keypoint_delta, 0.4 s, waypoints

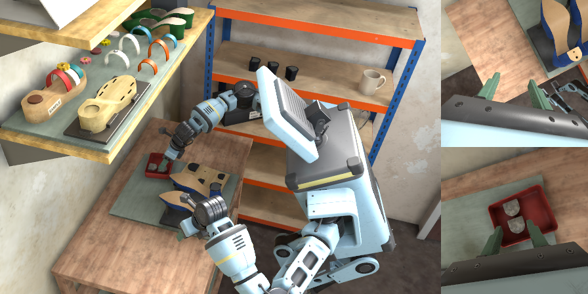R -169 1217 1272, -45 89 5, 23 7 97, 51. L -35 1080 802, -32 91 27, 81 10 58, 60. Base. Camera 1283, 4 66 75, 100 -6 0

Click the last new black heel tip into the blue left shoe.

R514481488502505518568524478 L500500500 B500500500
